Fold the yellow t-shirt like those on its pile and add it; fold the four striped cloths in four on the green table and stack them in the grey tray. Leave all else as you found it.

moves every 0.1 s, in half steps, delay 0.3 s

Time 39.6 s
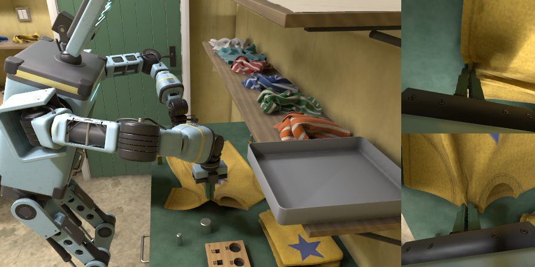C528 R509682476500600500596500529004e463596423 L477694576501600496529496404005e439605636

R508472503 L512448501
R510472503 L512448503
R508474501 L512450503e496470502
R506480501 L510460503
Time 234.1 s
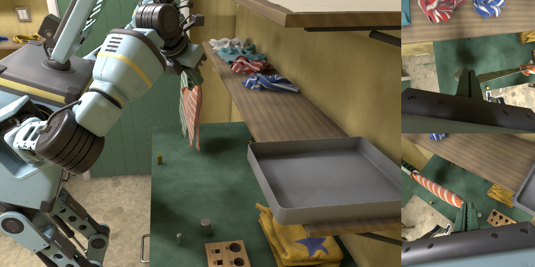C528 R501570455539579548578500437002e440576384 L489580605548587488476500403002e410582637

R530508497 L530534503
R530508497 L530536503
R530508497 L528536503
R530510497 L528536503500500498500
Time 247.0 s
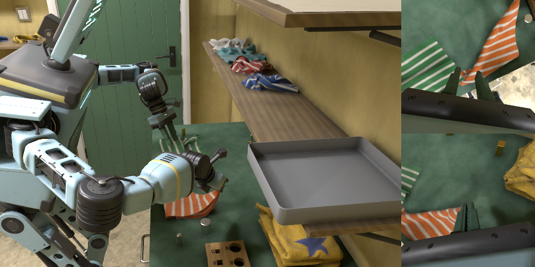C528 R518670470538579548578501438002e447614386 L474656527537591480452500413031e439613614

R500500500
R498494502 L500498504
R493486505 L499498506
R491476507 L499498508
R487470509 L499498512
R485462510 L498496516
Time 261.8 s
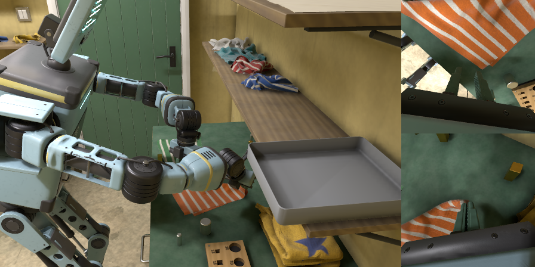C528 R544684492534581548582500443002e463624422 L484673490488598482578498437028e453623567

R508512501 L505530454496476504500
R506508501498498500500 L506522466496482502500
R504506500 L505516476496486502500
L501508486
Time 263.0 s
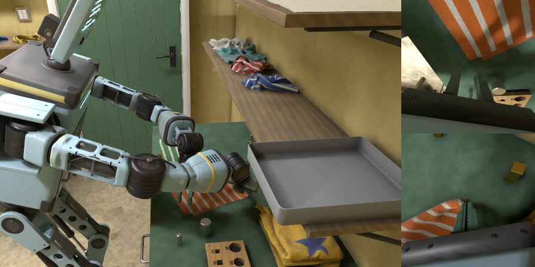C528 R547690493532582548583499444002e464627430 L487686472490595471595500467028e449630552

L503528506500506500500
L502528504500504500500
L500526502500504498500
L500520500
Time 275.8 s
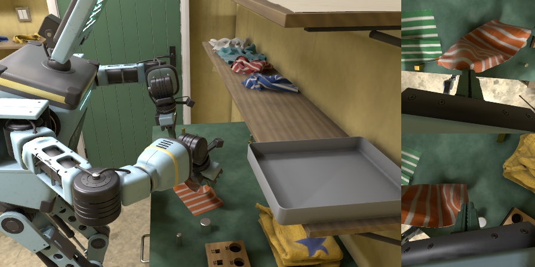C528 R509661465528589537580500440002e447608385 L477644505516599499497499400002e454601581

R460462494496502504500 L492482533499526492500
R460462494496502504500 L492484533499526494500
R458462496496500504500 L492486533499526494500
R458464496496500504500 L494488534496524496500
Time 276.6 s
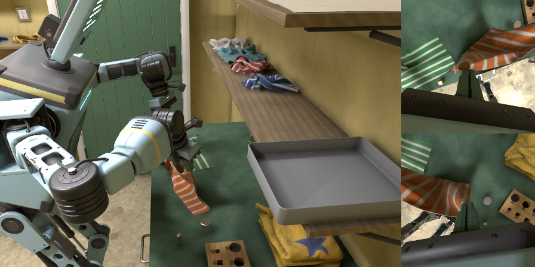C528 R492644462525592530579500438002e441600379 L473635520526596488457500410002e447599601

R470476499e492480495 L495496526498516496500
R478482500498500502500 L498498518498512498500
R484490500 L499500514500508500500
R492494501 L499498506500504500500
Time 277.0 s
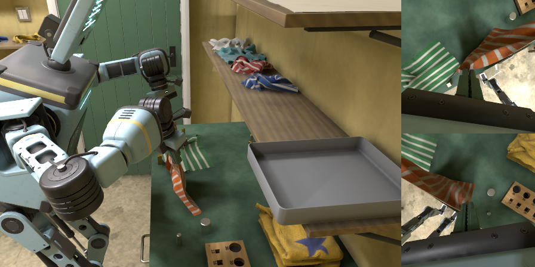C528 R483636462522593528578500437002e439596377 L472633527527595482443500418002e442600610

hold
R500500498
hold
hold
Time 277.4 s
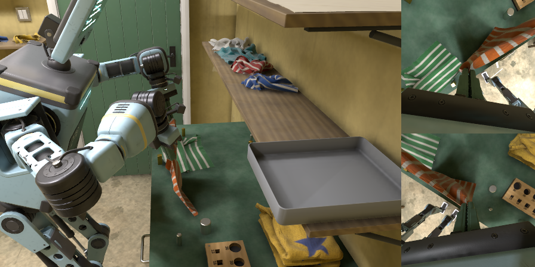C528 R479633462522594527578500437002e438595377 L472633530526594479437500422002e440601614

hold
hold
hold
hold
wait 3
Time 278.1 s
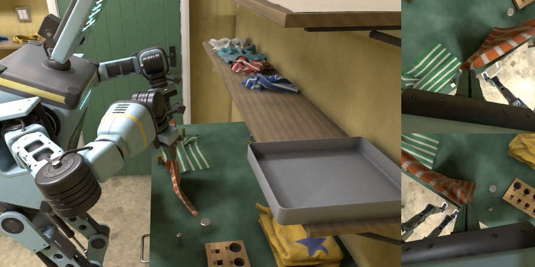C528 R479633462522594527578500437002e438595377 L472633530526594479437500422002e440601614

hold
hold
hold
hold
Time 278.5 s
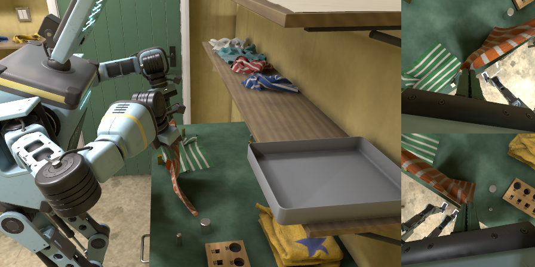C528 R479633462522594527578500437002e438595377 L472633530526594479437500422002e440601614

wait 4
R500494500 L500496500
R498486500 L500492500
R498480498 L498486500
R498474498 L496482500
R498468498 L496478498
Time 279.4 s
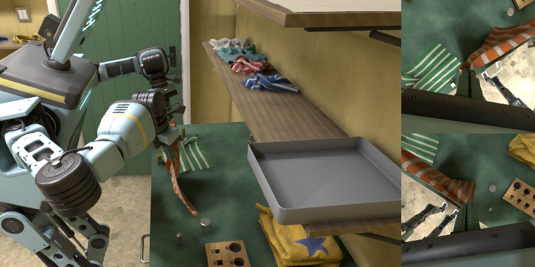C528 R479633462522594527578500437002e438594377 L472632530526594479437500422002e440601614

R496464498 L498474498498502498500
R496466498 L498476500
R498472498 L496480500500500500500
R500478498 L498486498
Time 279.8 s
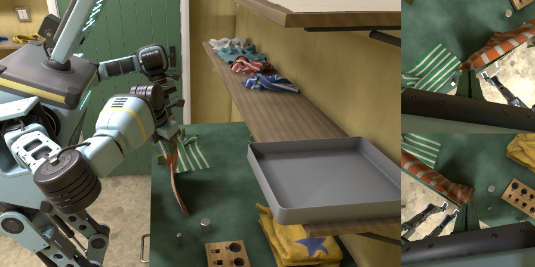C528 R478627461522594527578500437002e438592377 L471629530526594479437500422002e440599613

R500484498500502502500 L500490498
L500494500
R500498500
hold
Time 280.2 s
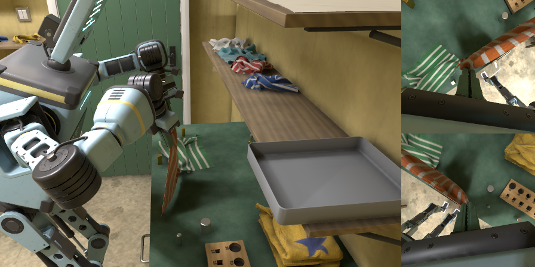C528 R478621461522594527578500437002e438590377 L470624529527594478437500422002e440597613

hold
hold
hold
hold
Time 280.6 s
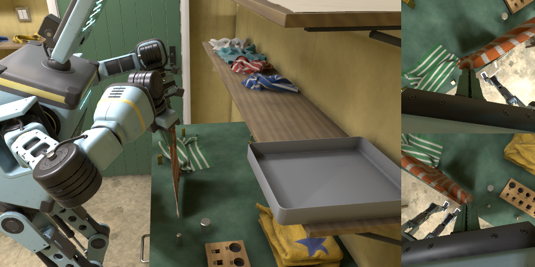C528 R478620461521594527577501437002e438590378 L470623529527594478437500422002e440596613

hold
hold
hold
hold
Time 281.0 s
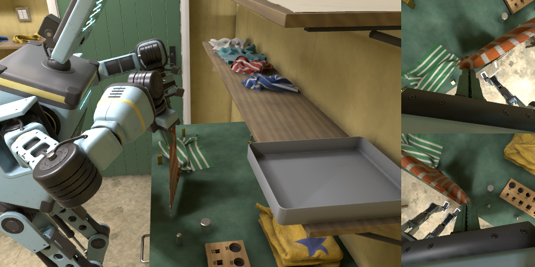C528 R478620461521594527577501437002e438590378 L470623529527594478437500422002e440596613

hold
hold
hold
hold
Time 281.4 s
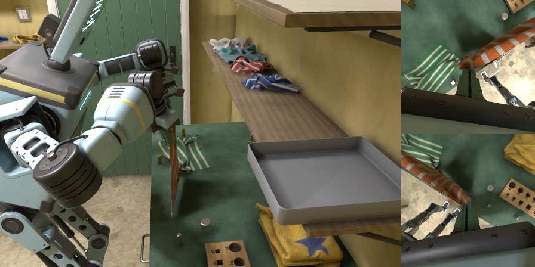C528 R478620461521594527577501437002e438590378 L470624529527594478437500422002e440596613

hold
hold
hold
hold
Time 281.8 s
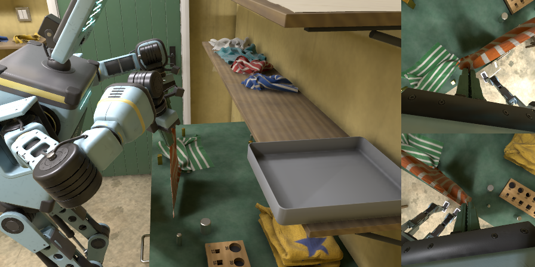C528 R478620461521594527577501437002e438590378 L470624529527594478437500422002e440596613

hold
hold
hold
hold
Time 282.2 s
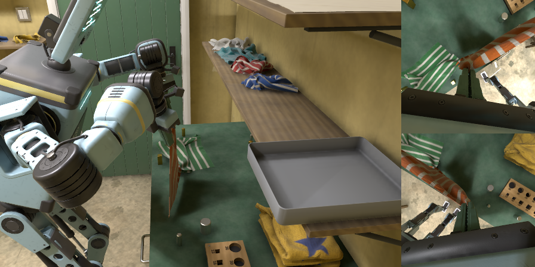C528 R478620461521594527577501437002e438590378 L470624529527594478437500422002e440596613

hold
hold
hold
R502508500 L504504500
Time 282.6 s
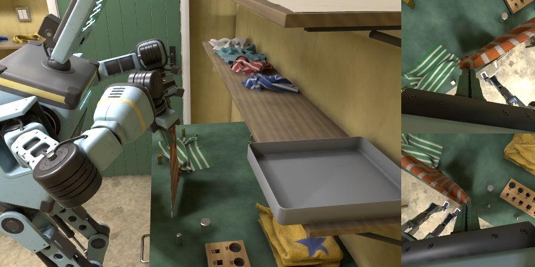C528 R478620461521594527577501437002e438590378 L470624529527594478437500422002e440596613

R504516500498498498500 L508508501
R510524501 L514512499
R514530501 L520516500
R522536502 L528524501
R530540503502500498500 L534532502498500498500
R538538504504500496500e504510502 L538536502
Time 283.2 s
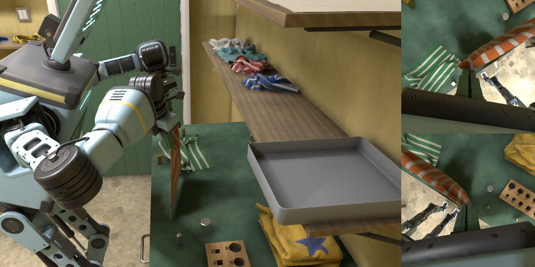C528 R479623461522594526578500437002e438591378 L472625529527594478437500422002e440597613

R540534502e506512503 L540536502498500496500
R540532502502500496500e509514507 L540536502496500496500
R540536504502500496500 L538538504496500496500
R542534504504500496500 L540534504
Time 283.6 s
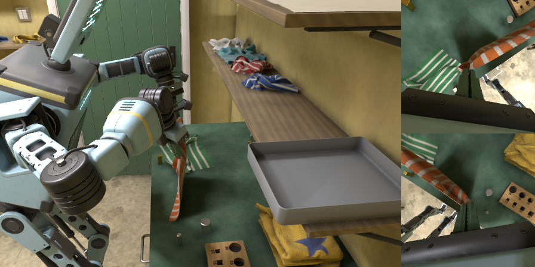C528 R485631462523593528578500437002e440594378 L479632530527594478437500422002e441601612

R540536504 L540538502498500498500
R540534502502500498500 L540536502496500498500
R540536502502500496500 L540536504498500496500
R540536504502500496500 L540536504498500496500
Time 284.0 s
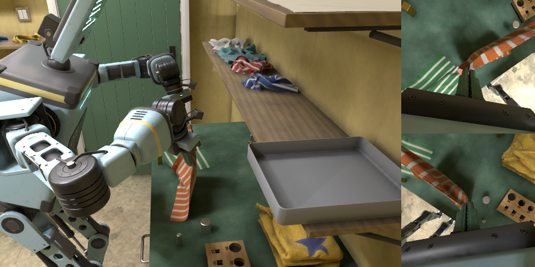C528 R494639462524592530578500437002e442598380 L488640530530592476437500422002e441606612

R540536504502500498500 L538536502
R540536502502500498500 L538536502498500498500e503512492
R538536504504500496500 L540536502496500496500
R538536504 L538538502496500496500
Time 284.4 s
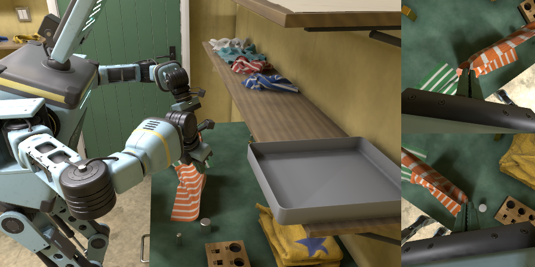C528 R503647463526591532578499438002e445602383 L497648531532591474437500422002e441611611

R540536502502500496500 L538538502
R540536504502500496500 L538536504498500496500
R538538504504500496500 L536538504496500496500
R536540504504500496500e510514515 L536540502496500496500
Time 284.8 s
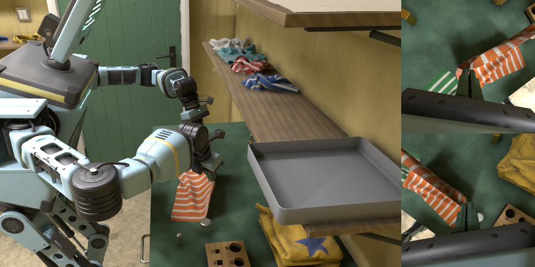C528 R512655464527590534578500437002e448606386 L506656531534590473437500422002e442615609

R534538502504500496500 L534540502496500496500
R528534501504500496500 L528536501496500496500
R522532500 L520532500496500496500
R516522500502500496500 L516522500
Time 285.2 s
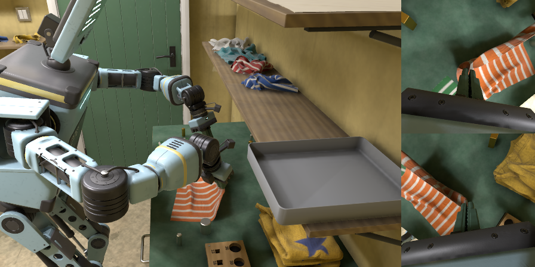C528 R520664465529589536578500438002e450610390 L514664532536589471437500423002e443619606

R510516501 L510516501498500498500
L506508501
hold
hold
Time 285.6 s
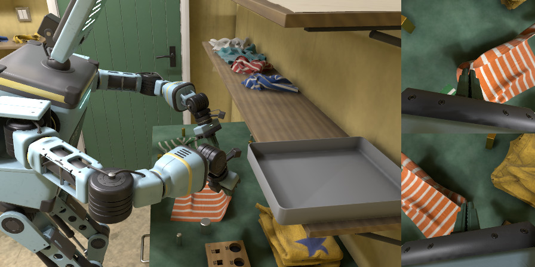C528 R525670465531587538578500438002e452613392 L519671532538587469437500423002e443623603

R500500500
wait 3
R500500502
hold
hold
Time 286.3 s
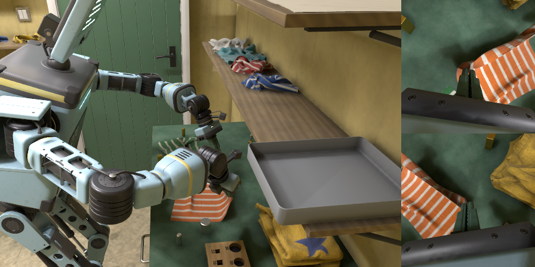C528 R526671465532587539578499438002e452614392 L520672532539587468437500423002e443624603

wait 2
R506502501 L504500500
R510502501502500500500 L508500501500500498500
R516504502502502498500 L514502501498500498500
R520504500502502498500 L520502502498500498500
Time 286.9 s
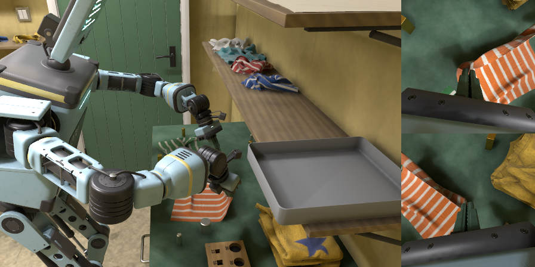C528 R526671465532587539578499438002e452614392 L520672532539587468437500423002e443624603

R526506503502500498500 L524504505498500498500
R530506503504500496500 L528504505496500496500
R532506503504500496500 L530504505496498496500
R532504503504500496500 L528504505
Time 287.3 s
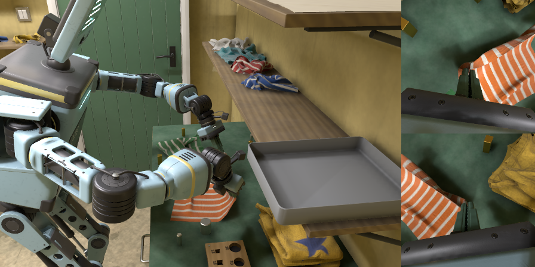C528 R530672465533586540578500437002e453615394 L523673533540586468437500422002e443624602

R528504501 L524504505498500498500
R522506500502500498500 L522502504498500496500
R516502502 L516502504498500496500
R510502501 L510502501
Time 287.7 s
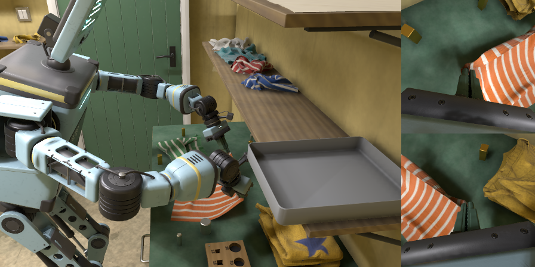C528 R537673466534584543578500437002e455617398 L529673534542584466437500422002e445625599

R506500501
L502500500
hold
hold
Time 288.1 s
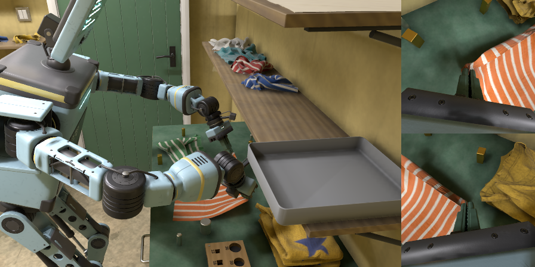C528 R540674466535583543578500437002e456618401 L533674534544583465437501422002e445626598

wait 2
R494498499 L496498502500500502500
R486498501500502500500 L490498501502502502500
R478498502 L484498502504502504500
R470498503498502502500 L477498504503502506500
R462498502498504504500 L470498503505504507500
